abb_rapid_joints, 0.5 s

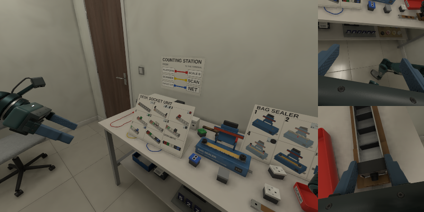R joints 75 89 -110 97 -121 97 151, 207 -629 56, -52 -53 -67, -71 71 -1, 48. L joints 58 58 -27 102 -68 89 -17, 454 226 342, 15 -74 -66, -89 -40 24, 110. Torso joints 402. Base. Camera 120 -6 564, 91 -8 -41, -9 -100 0
T_ROB_R: MoveAbsJ [75.0,89.4,-109.7,96.7,-121.1,96.6,150.9], vmax, fine, tool0;
T_ROB_R: g_MoveTo 48.2;
T_ROB_L: MoveAbsJ [58.4,57.7,-27.0,102.1,-68.0,89.4,-17.1], vmax, fine, tool0;
T_ROB_L: g_MoveTo 110.0;
Set_torso [401.9];
Set_base [0.0,0.0,0.0];

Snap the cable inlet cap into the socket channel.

T_ROB_R: MoveAbsJ [75.6,90.8,-108.6,98.0,-120.9,97.0,149.9], vmax, fine, tool0;
T_ROB_R: g_MoveTo 42.1;
T_ROB_L: MoveAbsJ [58.5,57.7,-27.0,101.9,-67.9,89.6,-17.0], vmax, fine, tool0;
